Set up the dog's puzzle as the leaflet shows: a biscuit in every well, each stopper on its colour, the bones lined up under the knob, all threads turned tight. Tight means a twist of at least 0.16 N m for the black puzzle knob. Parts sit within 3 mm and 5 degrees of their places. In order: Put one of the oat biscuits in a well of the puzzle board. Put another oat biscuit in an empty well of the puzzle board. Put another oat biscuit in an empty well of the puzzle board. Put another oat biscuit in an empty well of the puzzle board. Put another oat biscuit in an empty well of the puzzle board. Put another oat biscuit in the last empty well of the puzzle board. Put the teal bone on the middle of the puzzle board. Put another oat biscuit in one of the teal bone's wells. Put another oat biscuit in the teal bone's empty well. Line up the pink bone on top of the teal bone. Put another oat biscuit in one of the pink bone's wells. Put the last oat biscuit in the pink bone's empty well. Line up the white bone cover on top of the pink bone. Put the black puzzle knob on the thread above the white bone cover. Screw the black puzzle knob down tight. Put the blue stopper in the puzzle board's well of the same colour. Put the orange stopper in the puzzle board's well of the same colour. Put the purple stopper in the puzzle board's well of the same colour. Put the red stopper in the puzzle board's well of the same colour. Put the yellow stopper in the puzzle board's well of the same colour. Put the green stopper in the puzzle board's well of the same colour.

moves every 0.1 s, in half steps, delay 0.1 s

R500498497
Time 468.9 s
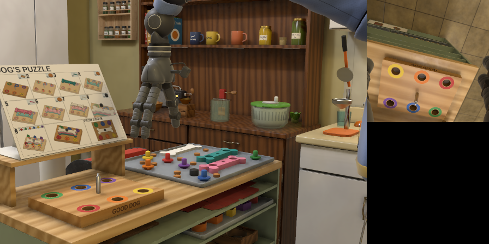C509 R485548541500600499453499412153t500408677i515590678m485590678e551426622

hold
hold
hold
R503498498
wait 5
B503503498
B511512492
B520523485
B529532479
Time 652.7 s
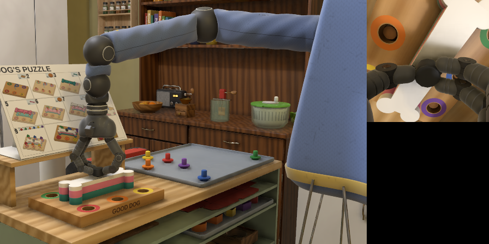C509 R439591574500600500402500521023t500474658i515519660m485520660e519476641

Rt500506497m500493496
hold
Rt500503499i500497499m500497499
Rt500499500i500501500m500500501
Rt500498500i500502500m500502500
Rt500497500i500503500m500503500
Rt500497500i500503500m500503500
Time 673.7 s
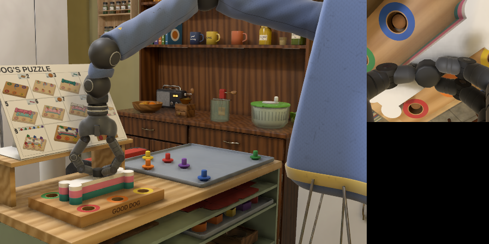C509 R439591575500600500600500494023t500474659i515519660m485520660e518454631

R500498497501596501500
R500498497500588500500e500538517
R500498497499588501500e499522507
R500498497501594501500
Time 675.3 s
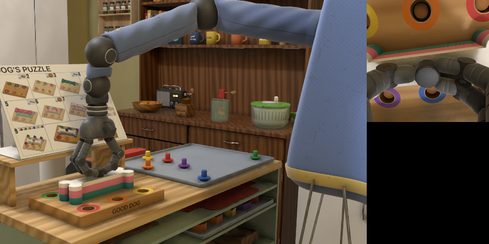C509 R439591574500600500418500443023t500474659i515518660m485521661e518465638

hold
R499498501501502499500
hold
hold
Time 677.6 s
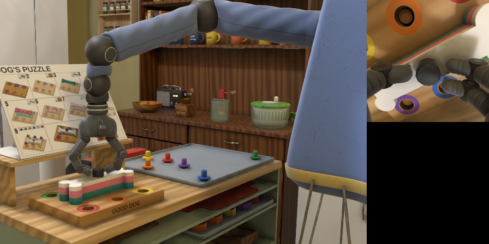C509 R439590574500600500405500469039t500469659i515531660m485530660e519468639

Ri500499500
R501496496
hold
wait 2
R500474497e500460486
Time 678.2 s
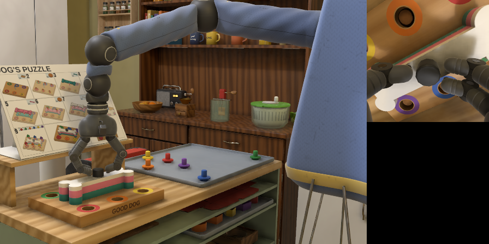C509 R439590574500600500405500469039t500469659i515530660m485529660e519468639

R506452500t500504500i500496500m500496500e507434487
R528446517t500502499i500498499m500498499e523444514
R553460538t500503500i500497500m500497500
R570484555t500502499i500498499m500498499
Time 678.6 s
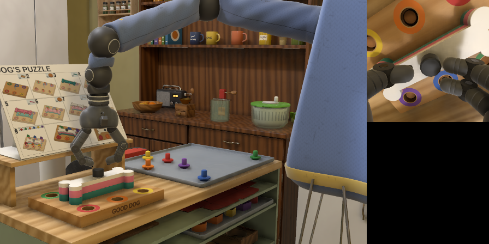C509 R443582577500600500405500469034t500471658i515527660m485527660e524455642

R581506563t500506497i500495498m500495498
R588518565t500500499i500499500m500499500e560506576
R585516562t500503499i500497499m500497499e563504573
R584516560t500498502i500501502m500502502e563506568
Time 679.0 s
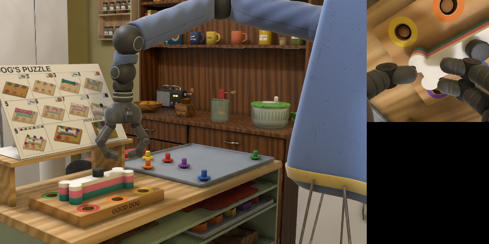C509 R460583591499600500405499469028t500474657i515525659m485524659e538455659

R585518562i500501501e567506566
R587518563m500502501
R585516562
R587518563
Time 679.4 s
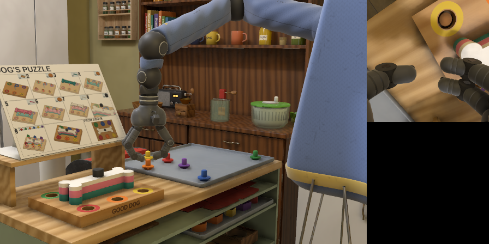C509 R478587604499600500405499469030t500473658i515525660m485525660e553457674

R584518563e577508556
R582518562e578506552
R584516560501498499500e584508552
R585516562e588514550
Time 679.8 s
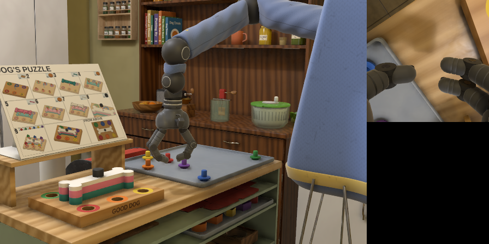C509 R497592618499600500405499469030t500473658i515525660m485526660e571458686

R585518562e592514549
R582518562e589518543
R575518555e588516539
R553524538e561518527
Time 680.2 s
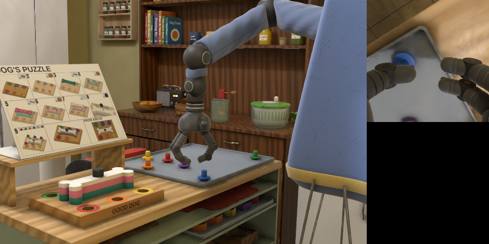C509 R516596634499600500405499468030t500473658i515525660m485526660e591461695

R531528520
R510516507
R503504500
hold
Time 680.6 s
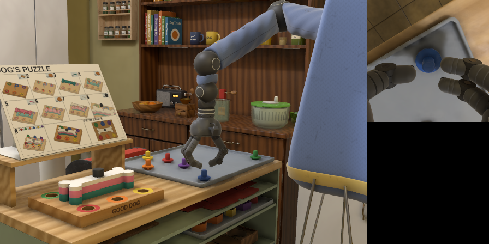C509 R520600637500600500405500468030t500473658i515525660m485526660e594464697

hold
hold
R500498497
R500506497
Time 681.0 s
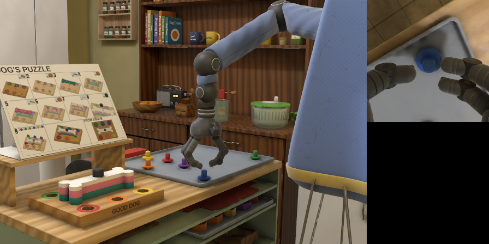C509 R521600637500600500405500468030t500473658i515525660m485526660e594464697

R500520497
R500528497
R500526497
R500518497t500506500i500495500m500495500
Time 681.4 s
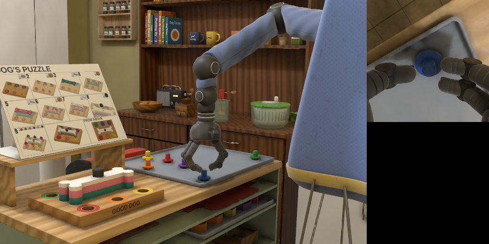C509 R520605637500600500405500468030t500473658i515525660m485526660e593467697

R500508497
R500502497i500495500m500495500
Rt500503500i500495500m500495500
Ri500495500m500495500
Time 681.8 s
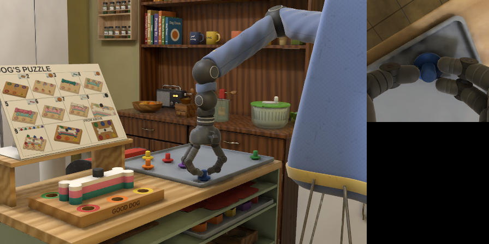C509 R520608637500600500405500468020t500479658i515520660m485521660e592469697

Rt500502500i500495500m500495500
Rt500503500i500495500m500495500
Rt500504500i500495500m500495500
Rt500504500i500495500m500495500
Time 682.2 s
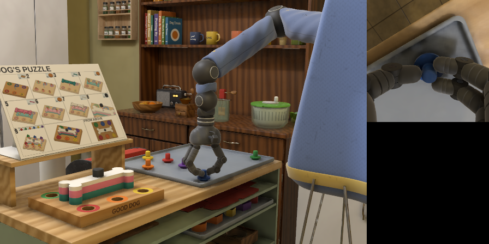C509 R520608637500600500405500468011t500481659i515515660m485515660e592469697

Rt500500499i500499500m500499500
Rt500502498i500499499m500498499
Rt500505496i500497497m500496497
Rt500507496i500495497m500495497
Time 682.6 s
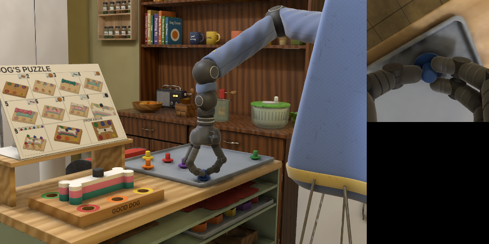C509 R520608637500600500405500468009t500482658i515513660m485513660e593469697

R500484497m500495497
R501462496t500506498i500494498m500494498
R491440492500498500500e507462496
R477428483500494500500i500494497m500494497e494450489
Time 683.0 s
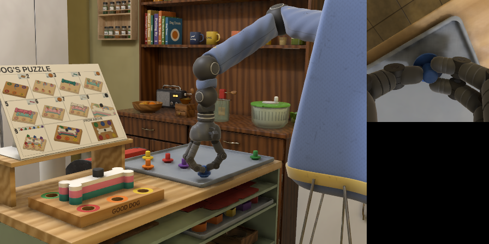C509 R519599636499600500405500467007t500483658i515513660m485513660e594464697

R455428475500488500500
R432442464501484499500
R416458457500480497500
R406472450499476499500e414482457
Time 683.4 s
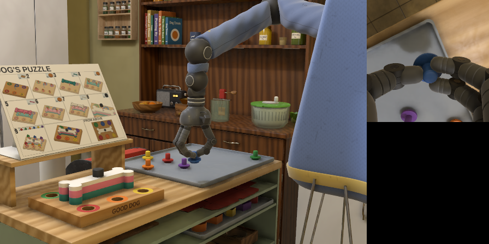C509 R504588629500600500411500455007t500483658i515513660m485513660e582456690

R406482450500476500500e413486454
R405484448501476501500e412492450
R405486448501476501500e418496450
R405488448500476500500e418500447
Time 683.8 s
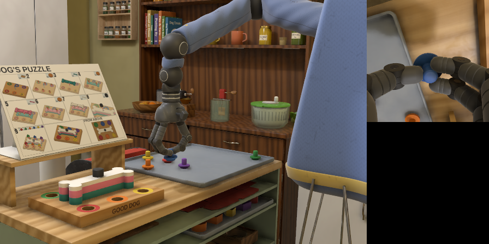C509 R486585619501600500419501441007t500483658i515513660m485513660e563453679

R405488448499476501500e422496442
R405488448500476503500
R406488450501476501500
R405488448501476501500
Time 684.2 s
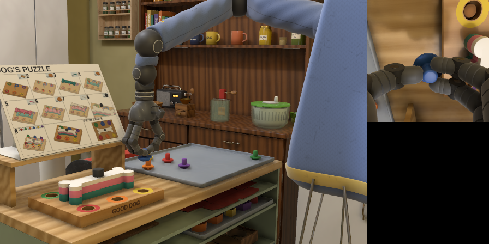C509 R465584609501600500431501428007t500483658i515513660m485513660e545452665

R405488448500476503500e430502431
R405488448500476503500e433502428
R404492450501476501500e432506421
R405502448501476501500e432510416
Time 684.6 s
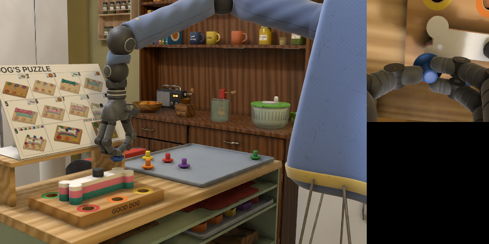C509 R441582597501600500447500415007t500483658i515512660m485513660e530452649

R412512452500478503500
R422524459500480503500
R439538468501484501500
R456552476501488501500
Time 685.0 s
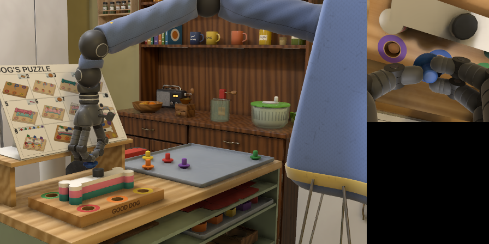C509 R427587590501600500458500409007t500483658i515512660m485513660e518457633

R473554485500494503500
R489548492500498503500
R497532497e491526494
Re494512494
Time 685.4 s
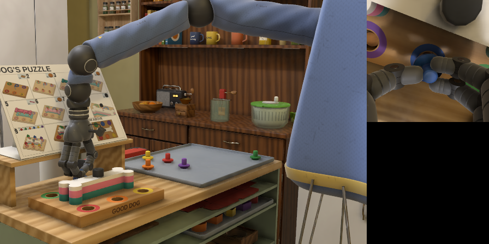C509 R422598588500600500461500408007t500483658i515512660m485513660e514464629

hold
R503498497
hold
Rt500505499i500493496
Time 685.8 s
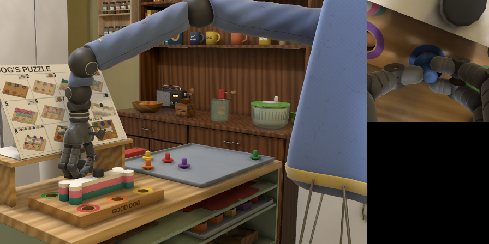C509 R423598588500600500461500408007t500483658i515512660m485513660e514464629

hold
R501498501
hold
hold
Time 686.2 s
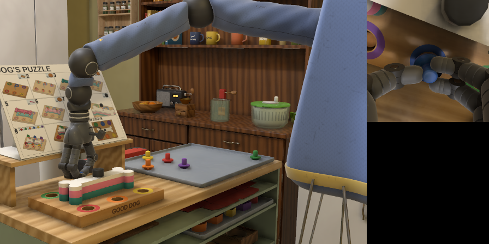C509 R423598588500600500461500408007t500483658i515512660m485513660e514464629

hold
R503508497496498504500
R504518499492498509500
R504520501492500506500
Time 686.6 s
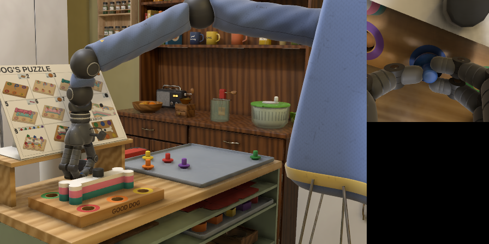C509 R423601588497600497462496408007t500483658i515512660m485513660e516466633

R501516499
R500510497499500501500
hold
hold
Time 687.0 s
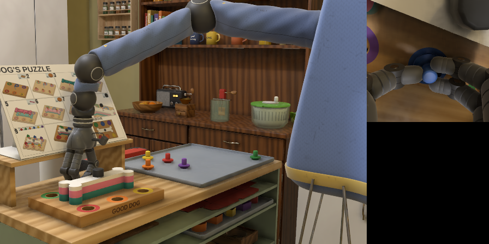C509 R423603588496600495462494408007t500483658i515512660m485513660e516468635

Rt500504498i500495497m500495497
R500498497t500501499i500498499m500498499
Rt500499500i500501500m500501500
Rt500498500i500502500m500502500
Rt500497500i500504500m500504500
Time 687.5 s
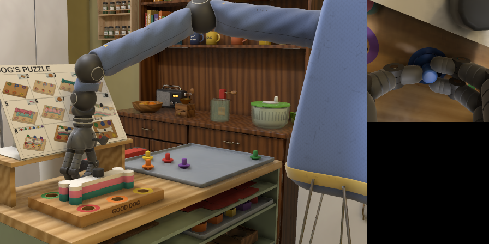C509 R423603588496600495462494408010t500482658i515514660m485514660e516468635

Rt500496501i500505500m500505500
Rt500490500i500513500m500513500
Rt500493500i500510500m500510500
hold
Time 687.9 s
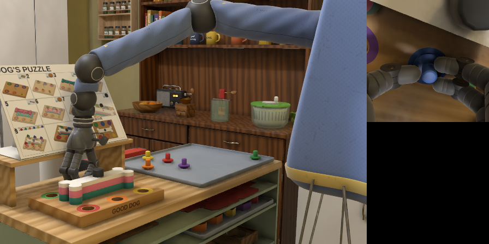C509 R423603588496600495462494408028t500474659i515524660m485524660e516468635

Ri500502500m500502500
hold
R501484499
R501462499
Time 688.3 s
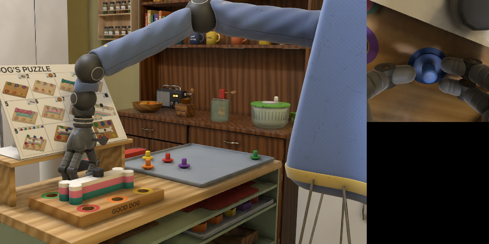C509 R423603588496600495462494408031t500473658i515526660m485526660e517468635

R511442506e513466510
R528432517e526450522
R550438532
R570454549
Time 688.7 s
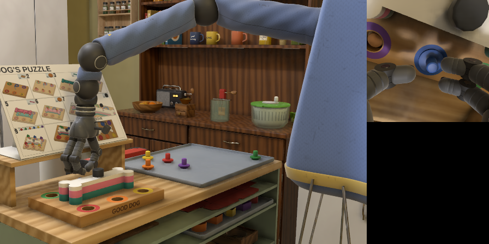C509 R428589592495600495462494408031t500473658i515526660m485526660e523458641

R582470559
R585478562e565478573
R587482560500502497500e567478569
R587482560e570480566
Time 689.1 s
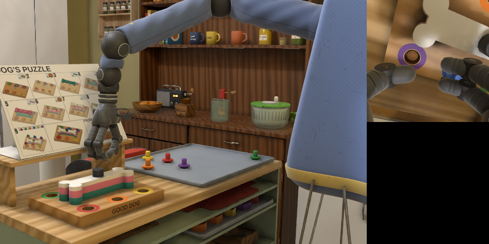C509 R444585604495600495462494408031t500473658i515526660m485526660e538451658

R585484562e574482565
R585484565e575488563
R580482570e577488559
R572484575e575486552
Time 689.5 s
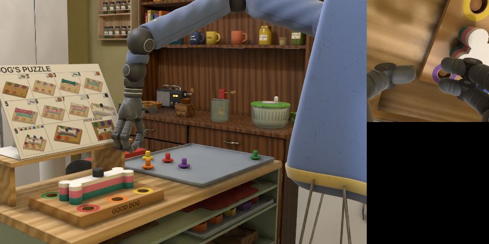C509 R464581620495600495461494408031t500473658i515526660m485526660e555447672

R564484580e571488545
R553480586503502497500
R537482593
R517482596503500497500
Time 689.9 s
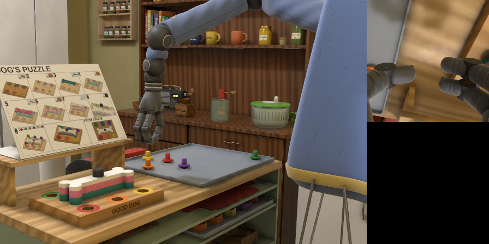C509 R475578637496600496460495408031t500473658i515526660m485526660e571444681

R496486600504500496500e516496507
R476492598504500496500e491498494
R468508589504500496500e477510492
R468530578506500497500e475544503
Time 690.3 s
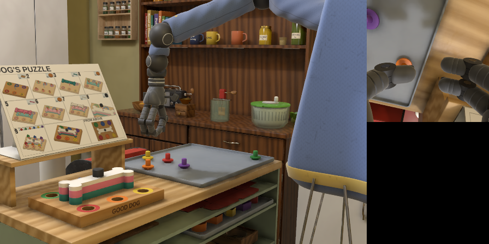C509 R472577661499600497461497408031t500473659i515526660m485526660e572444681

R475548562e477568511
R485560544503502500500
R490566527503502500500
R493570513
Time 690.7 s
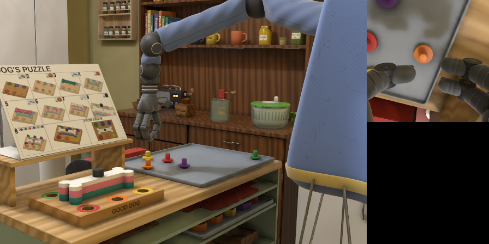C509 R468590672500600499460499408031t500473658i515526660m485526660e568456683

R496562504
R499546499
R500528497
R501510499
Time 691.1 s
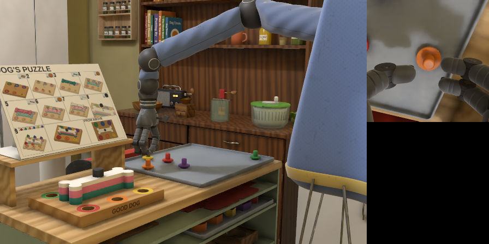C509 R468601673500600499460500408031t500473659i515526660m485526660e565463684

hold
hold
hold
hold
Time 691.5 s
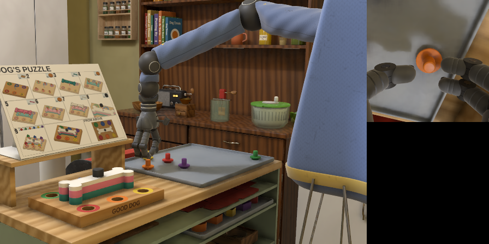C509 R468601673500600500460500408031t500473658i515526660m485526660e565463684

hold
R499496496
hold
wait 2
R501510496
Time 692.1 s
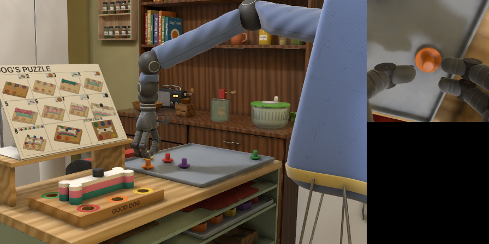C509 R468601673500600500460500408031t500473658i515526660m485526660e565463684

R503524497e489518497
R503528497
R500522497t500505500i500496500m500496500
R501514496t500506500i500495500m500495500
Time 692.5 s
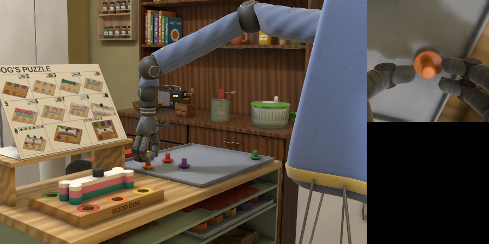C509 R468607673500600500460500408029t500474659i515525660m485525660e564466683

Ri500495500m500495500
R503498497t500503500i500495500m500495500
Rt500502500i500495500m500495500
Rt500502500i500495500m500495500
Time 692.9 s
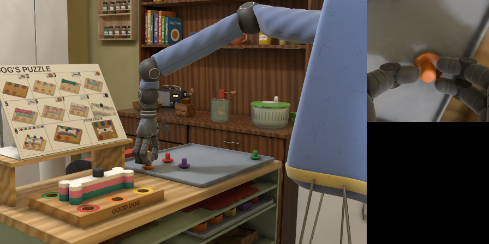C509 R468608673500600500460500408018t500479659i515519660m485519660e564467684

R500498497t500503500i500495500m500495500
Rt500504500i500495500m500495500
Rt500504500i500495500m500495500
Rt500499500i500495500m500499500
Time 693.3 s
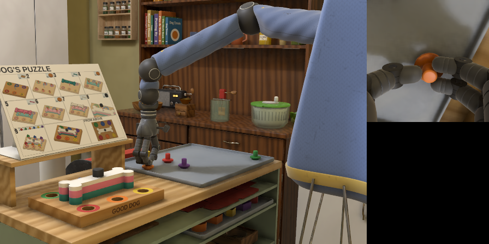C509 R468608673500600500460500408010t500482659i515513661m485514661e564467684

Rt500501499i500499499m500498499
Rt500505496i500497497m500496497
Rt500507496i500497497
R501492496t500505497i500497498
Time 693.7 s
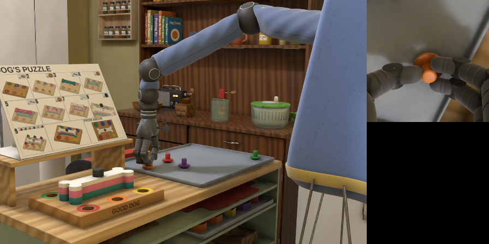C509 R468608673500600500460500408008t500483658i515513659m485513660e564467684

R504474493t500505499i500496499m500495498
R511456483
R529460453e516476504
R549476422t500505498i500496498e523480508
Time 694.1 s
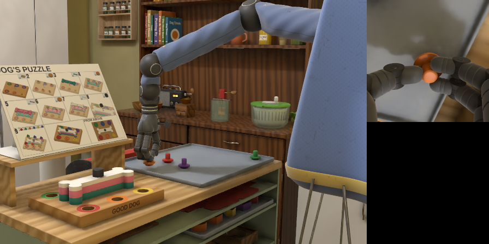C509 R471601669500600500460500408008t500483658i515513660m485513660e567462684

R560488408e521490510
R563492405t500506497i500495497m500494497
R562492404i500494497m500493496
R560494405e506500503
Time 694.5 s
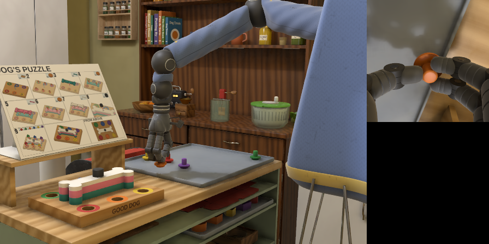C509 R486599646499600500460500408007t500483658i515512660m485513660e572460687

R557494402e497496497
R552494399
R542492395
R531492392
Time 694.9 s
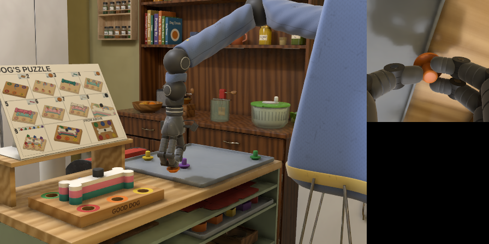C509 R495598628499600500460500408007t500483658i515512660m485513660e570459686

R511492390e446498466
R494492390
R474490393
R458492397
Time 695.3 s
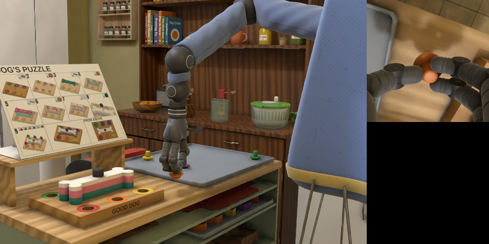C509 R493597602500600500460500408007t500483658i515512660m485513660e556459676

R444492406e419506437
R434492410e419502428
R426492416500500500500e426506433
R423492421e430510431
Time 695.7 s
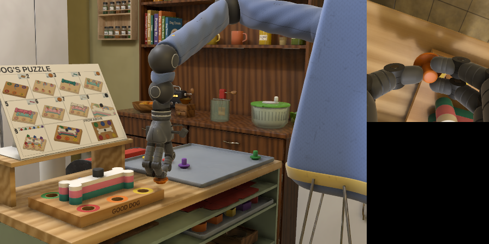C509 R480596585501600500460500408007t500483658i515512660m485513660e538459661

R422492423e433510428
R420494421e436512425
R423494424e440512424
R427494428
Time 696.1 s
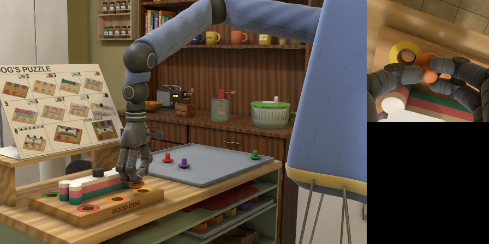C509 R463595569501600500460500408007t500483658i515512660m485513660e524461644

R446506447
R469518469
R489516486
hold
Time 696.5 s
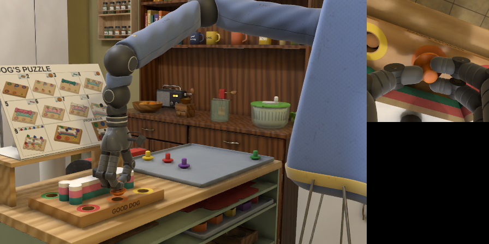C509 R455598561501600500460500408007t500483658i515512660m485513660e518464636

hold
R501496499
R500498497500500503500
R501508499496500507500
